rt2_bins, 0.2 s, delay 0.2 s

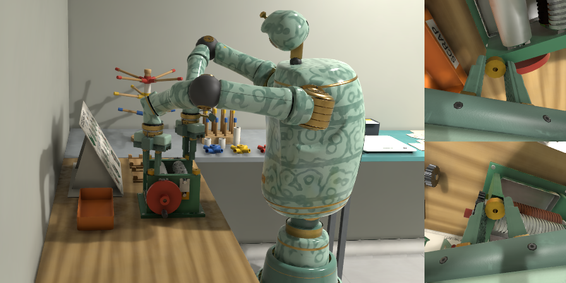R 396 -148 157, 0 0 -100, -58 81 0, 25. L 523 37 157, 0 0 -100, -89 45 0, 27. Base. Camera 504 1817 708, -9 -97 -25, -100 8 5

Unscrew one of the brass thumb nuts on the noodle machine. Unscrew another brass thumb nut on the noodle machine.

0 128 128 128 128 128 44 171 127 128 128 129 129 56 171 128 128 128
